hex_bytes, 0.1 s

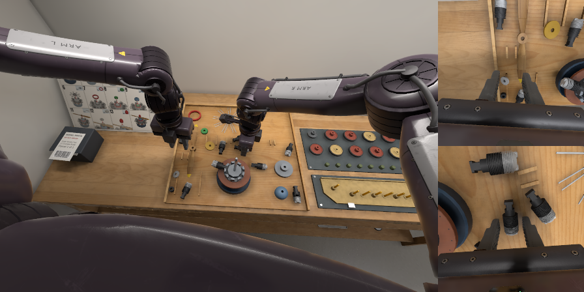R 99 623 379, 0 100 0, 23 0 97, 37. L -132 528 335, 0 100 0, 99 0 -16, 37. Base. Head 13 58. Camera 650, 0 85 53, 100 0 0

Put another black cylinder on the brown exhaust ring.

800800800800800800EB0800800800800800800AA8800800800800800
